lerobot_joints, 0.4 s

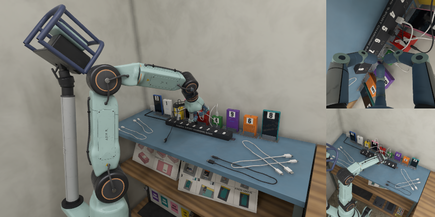R joints 20 -8 105 33 47 -41, 494 -75 130, 53 16 -84, 84 3 54, 15, tips 0 -15 132, 14 8 133, -13 7 133. Torso joints 69. Base. Camera -294 -567 527, 69 64 -34, 65 -75 -11
{"j1.pos": 20.4, "j2.pos": -8.4, "j3.pos": 105.4, "j4.pos": 32.7, "j5.pos": 46.8, "j6.pos": -40.7, "grip.pos": 10, "thumb_x.pos": 0.0, "thumb_y.pos": -15.4, "thumb_z.pos": 132.4, "index_x.pos": 13.7, "index_y.pos": 7.7, "index_z.pos": 132.6, "middle_x.pos": -13.3, "middle_y.pos": 7.4, "middle_z.pos": 132.9, "t1.pos": 69.4, "forward.pos": 0.0, "left.pos": 0.0, "turn_left.pos": 0.0}

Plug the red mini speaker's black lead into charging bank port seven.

{"j1.pos": 8.7, "j2.pos": 1.4, "j3.pos": 90.6, "j4.pos": 13.6, "j5.pos": 75.3, "j6.pos": -22.8, "grip.pos": 10, "thumb_x.pos": 0.0, "thumb_y.pos": -15.0, "thumb_z.pos": 132.7, "index_x.pos": 12.9, "index_y.pos": 7.0, "index_z.pos": 132.7, "middle_x.pos": -12.6, "middle_y.pos": 7.5, "middle_z.pos": 133.1, "t1.pos": 69.3, "forward.pos": 0.0, "left.pos": 0.0, "turn_left.pos": 0.0}
